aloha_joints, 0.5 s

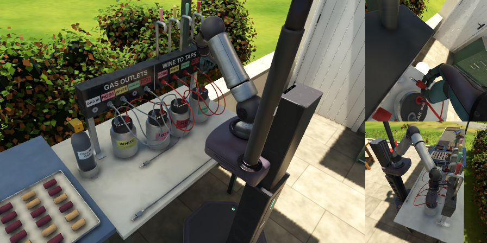R joints 5 47 -35 78 3 43 61, 575 -317 304, 6 16 -98, 4 -99 -16, 9, tips 14 35 124, 23 61 125, 6 58 124, -10 42 56, -22 41 51. Torso joints 770. Base. Camera -287 766 993, 53 -57 -62, -70 -71 5
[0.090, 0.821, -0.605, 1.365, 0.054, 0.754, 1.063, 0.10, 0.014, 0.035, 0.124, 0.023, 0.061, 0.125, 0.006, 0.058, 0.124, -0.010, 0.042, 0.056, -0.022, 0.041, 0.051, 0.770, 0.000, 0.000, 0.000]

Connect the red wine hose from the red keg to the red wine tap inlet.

[0.085, 0.797, -0.610, 1.410, 0.049, 0.731, 1.056, 0.01, 0.018, 0.060, 0.113, 0.022, 0.046, 0.120, 0.006, 0.048, 0.119, -0.010, 0.042, 0.056, -0.021, 0.041, 0.051, 0.770, 0.000, 0.000, 0.000]
